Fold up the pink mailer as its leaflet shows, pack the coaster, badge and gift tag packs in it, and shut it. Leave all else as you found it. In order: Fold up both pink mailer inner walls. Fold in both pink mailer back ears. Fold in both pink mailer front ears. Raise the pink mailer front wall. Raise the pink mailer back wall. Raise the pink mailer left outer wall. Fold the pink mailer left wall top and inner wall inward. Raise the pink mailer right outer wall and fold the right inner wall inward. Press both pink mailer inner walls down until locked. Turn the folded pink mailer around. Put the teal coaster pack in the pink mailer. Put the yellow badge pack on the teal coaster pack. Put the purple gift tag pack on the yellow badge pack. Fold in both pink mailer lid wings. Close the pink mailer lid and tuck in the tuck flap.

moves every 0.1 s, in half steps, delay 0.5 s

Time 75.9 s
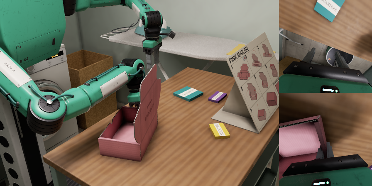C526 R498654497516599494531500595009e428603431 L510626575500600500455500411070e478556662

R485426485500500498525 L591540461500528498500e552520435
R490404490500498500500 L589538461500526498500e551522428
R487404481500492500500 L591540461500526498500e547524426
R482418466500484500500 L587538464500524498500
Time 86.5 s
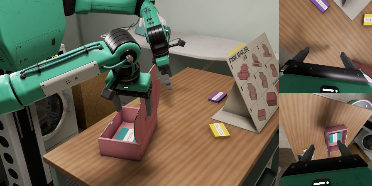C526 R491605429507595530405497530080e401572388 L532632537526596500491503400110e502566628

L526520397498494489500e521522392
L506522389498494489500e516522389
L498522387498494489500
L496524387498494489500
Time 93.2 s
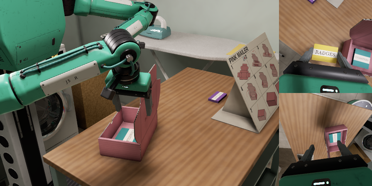C526 R491605429507595530405497530080e401572388 L495631522546588491481500402083e506575609

L478500394500508500500e488508394
L480520406e483514411
L483548423498506500500e477526430
L488578449e476538457
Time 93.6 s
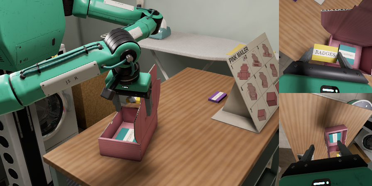C526 R491605429507595530405497530080e401572388 L490630499545588489476500403083e508578585

L494596478e478548486
L498588500e483542503
L500558508
L501528506
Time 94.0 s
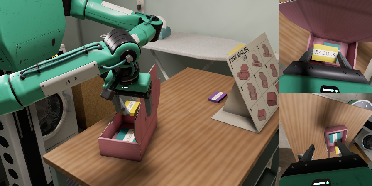C526 R491605429507595530405497530080e401572388 L485632478545588488472501404083e505581565

L499510504
hold
hold
L500502502500500500520
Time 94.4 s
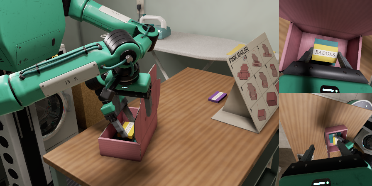C526 R491605429507595530405497530080e401572388 L484650473545588486471500404083e501589563

hold
hold
hold
L499472504
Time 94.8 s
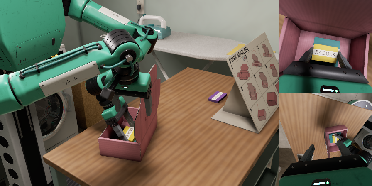C526 R491605429507595530405497530080e401572388 L484652473545588486471500404083e501590563

L499428504
L500400512500498500500e522454504
L504398529500496502500e525450519
L509420557499490504500e524464545
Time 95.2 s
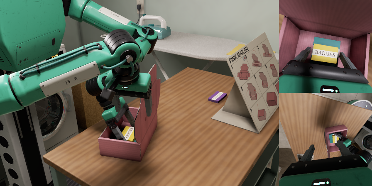C526 R491605429507595530405497530080e401572388 L484653473545588486471500404103e500590563

L514452586496480507500e518486575
L518482607496474511500e511500598
L518498614498472512500e505506607
L518504614498474512500e498504612
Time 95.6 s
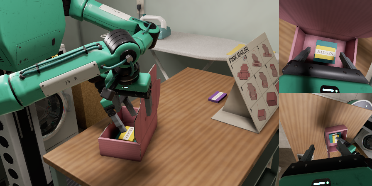C526 R491605429507595530405497530080e401572388 L485636475545589487472500404103e504582565

L519506612498474512500e494500615
L521506612498474512500e487494616
L527504611498472512500e481490619
L544504598496472511500e476484610
